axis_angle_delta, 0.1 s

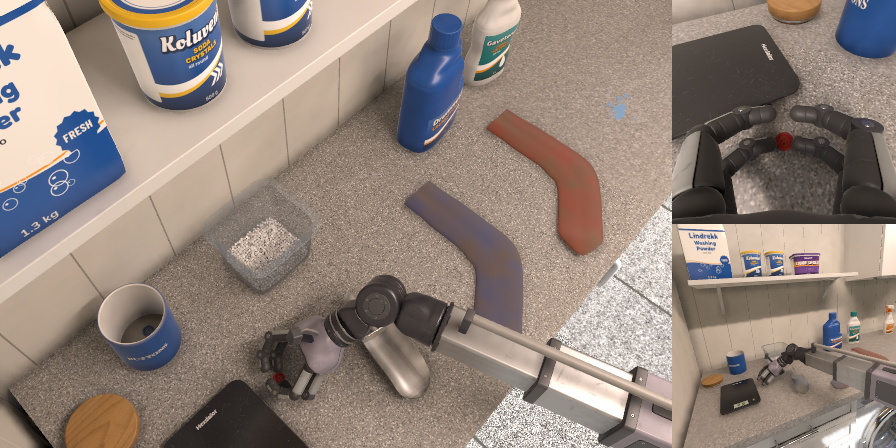R 299 810 927, -30 74 -60, 93 38 0, 12, tips 18 -14 130, 18 13 130, -18 16 131, -18 -16 131. Camera -30 716 1946, 53 -2 -85, -2 -100 1

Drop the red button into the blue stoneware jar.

position: 0.0 0.0 0.2; rotation: -0.76 -0.52 0.38 0.3; gripper: 1.2; thumb: 0.0 0.0 0.0; index: 0.0 0.1 0.0; middle: 0.0 -0.3 0.1; ring: 0.0 0.4 0.1
